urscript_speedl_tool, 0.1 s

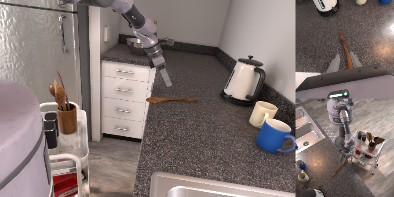R 132 307 817, 52 85 8, 10 4 -99, 38. Camera 1318, 5 44 89, 99 -12 0

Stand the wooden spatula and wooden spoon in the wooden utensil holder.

speedl(in_tool([0.010, 0.017, 0.102, 0.08, 0.56, -0.28]), a=5)
rq_move(145)
